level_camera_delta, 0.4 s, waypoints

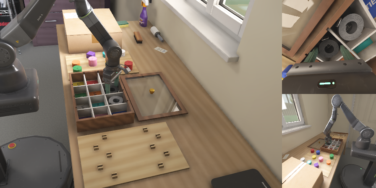R -89 798 1048, 0 100 0, -42 0 -91, 77. Base. Camera 853, 5 62 78, 100 -8 0

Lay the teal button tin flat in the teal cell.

R495440532500500500500 B500500500
